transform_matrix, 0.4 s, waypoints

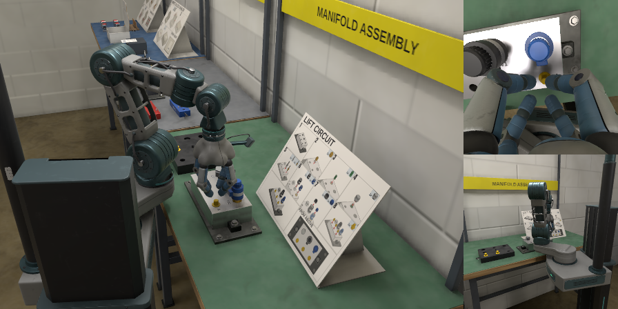R 99 -283 1019, 0 0 -100, -79 62 0, 26, tips 0 -23 157, 22 0 157, 0 22 157, -23 0 158. Base. Camera -922 -248 1701, 87 -7 -49, -7 -100 1
matrix: -0.617 -0.787 -0.002 0.099 -0.787 0.617 -0.004 -0.283 0.004 -0.001 -1.000 1.019; gripper: 0.026; thumb: 0.000 -0.023 0.157; index: 0.022 0.000 0.157; middle: 0.000 0.022 0.157; ring: -0.023 0.000 0.158
base: 0.000 0.000 0.000

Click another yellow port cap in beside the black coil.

matrix: -0.522 -0.853 0.001 0.167 -0.853 0.522 -0.001 -0.245 0.000 -0.001 -1.000 1.035; index: 0.023 0.000 0.157; ring: -0.024 0.000 0.158
